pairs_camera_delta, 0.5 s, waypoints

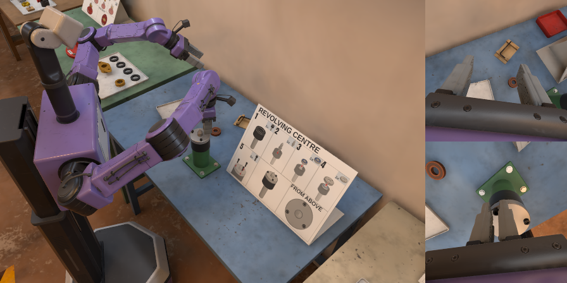R -19 -48 1323, 1 71 71, 17 70 -70, 13. L -52 -328 1426, 77 42 48, 6 71 -70, 68. Base. Camera 1883, -1 -70 -71

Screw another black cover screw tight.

R: position x=-3 y=-2 z=+2 rotation rx=-0.4 ry=-49.1 rz=-49.8 | L: position x=+0 y=+0 z=+0 | base forward=+0 left=+0 turn_left=+0.0
